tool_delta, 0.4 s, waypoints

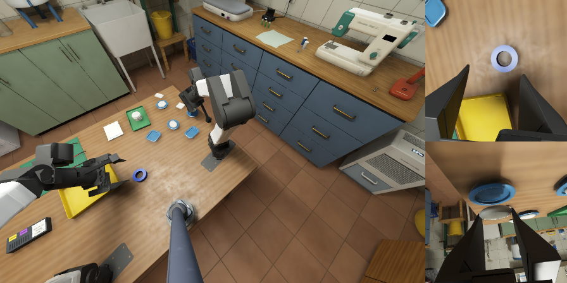R -113 584 557, -50 75 43, -66 -1 -75, 44. L -337 524 180, 24 90 36, 28 29 -91, 75. Camera 1489, 0 86 51, 100 0 0

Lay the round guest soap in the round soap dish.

R508500512500501500497 L500500500
